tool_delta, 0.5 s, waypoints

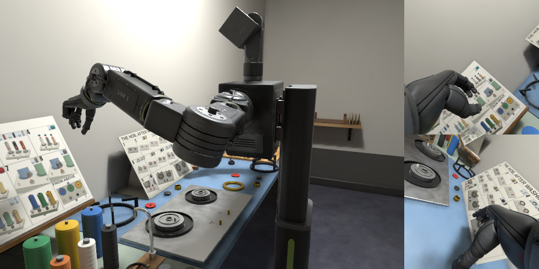R 6 440 1494, -2 100 -2, -89 -2 -45, 81, tips 13 -14 101, 18 93 103, 3 93 103, -10 94 100, -24 91 83. L -330 155 807, -29 94 20, 76 35 -55, 22, tips 13 -22 104, 20 -56 105, 5 -56 105, -8 -34 55, -18 -33 50. Base. Camera 555, 0 21 98, 100 0 0

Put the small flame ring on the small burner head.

R358383509500498571500t500500500i500499500m500500500r500500500 L500500500500500500499t500500500m500500499r500500500l500500500 B500500500
